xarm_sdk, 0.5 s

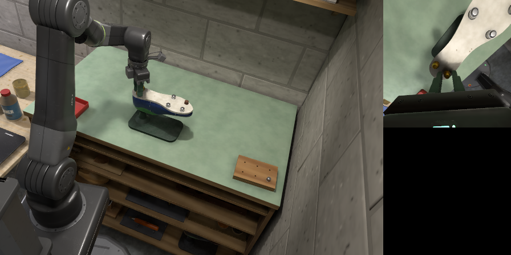R 523 -141 176, 0 0 -100, -83 -55 0, 24. Base. Camera -413 -366 962, 71 0 -71, 12 -98 13
arm.set_servo_cartesian([522.7, -141.3, 176.5, 180.0, -0.1, -56.5])
arm.set_gripper_position(185)
base.move(0.0, 0.0, 0.0)

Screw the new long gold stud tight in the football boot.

arm.set_servo_cartesian([522.8, -141.4, 176.8, 179.9, 0.1, -24.4])
base.move(0.0, 0.1, 0.0)
